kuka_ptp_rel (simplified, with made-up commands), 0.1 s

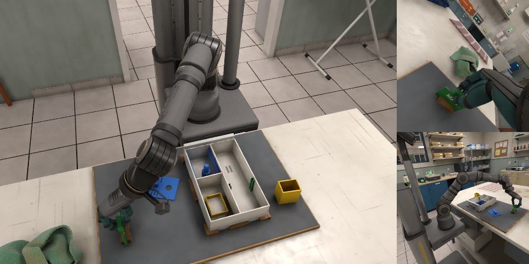R joints 13 36 -23 71 -22 59 70, 499 -330 935, 0 0 -100, -1 -100 0, 8, tips 13 28 105, 19 49 105, 4 49 105. Torso joints 452. Base. Camera 878 -263 1592, -66 21 -72, 29 96 1

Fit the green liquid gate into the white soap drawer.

PTP_REL {A1 0.07, A2 -0.23, A3 0.03, A4 -0.50, A5 0.08, A6 0.62, A7 -0.37}
GRIP(0.0)
